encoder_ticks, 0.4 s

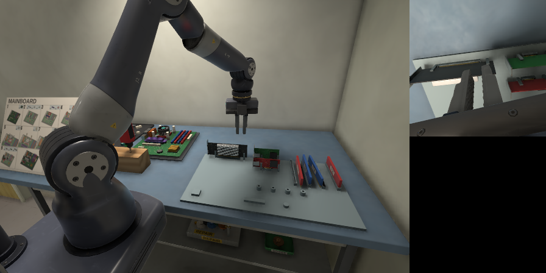R joints 31 44 73 1 63 -40, 505 -260 122, 0 2 -100, 15 -99 -2, 14. Torso joints 539. Base. Camera -183 -334 424, 86 28 -42, 27 -96 -7
2397,2549,2882,2060,2765,1597,14,539,0,0,2048

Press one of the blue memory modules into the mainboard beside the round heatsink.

2511,2599,2791,2055,2807,1506,14,539,0,0,2048
